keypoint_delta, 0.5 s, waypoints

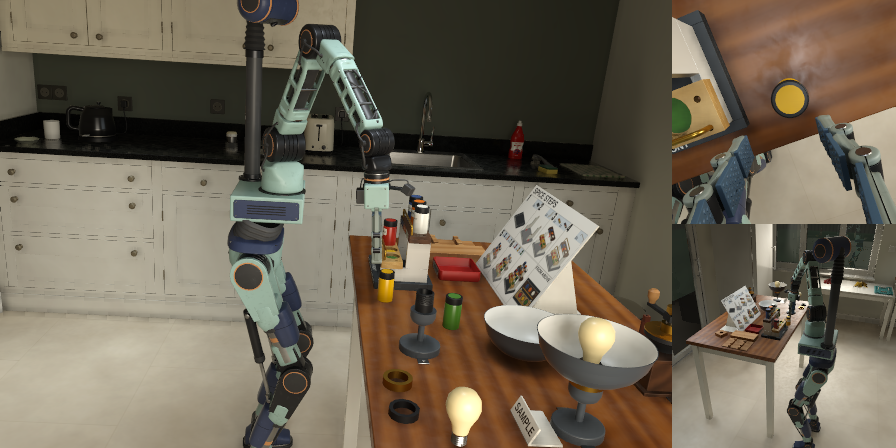R 135 496 1431, 8 100 -1, -8 -1 -100, 64. Base. Camera 624, 2 29 96, 100 -6 0

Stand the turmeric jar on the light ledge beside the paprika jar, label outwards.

R496516488503502495502499496 B500500500
